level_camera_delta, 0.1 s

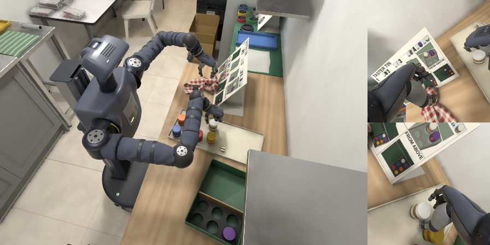R 167 927 692, 3 99 -14, 98 0 21, 38, tips 15 11 124, 15 83 125, 6 43 74, -10 41 66, -21 39 59. L 129 797 914, 0 100 0, -99 0 16, 40, tips 15 -19 124, 21 -74 125, 4 -75 125, -12 -75 122, -28 -77 109. Base. Camera 1002, 0 81 59, 100 0 0

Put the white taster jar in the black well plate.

R500512500500500500501t500499500i500500500m500501499l500500500 L500500500500500500499t500500500i500500500m500501500r500500500l500500500 B500500500
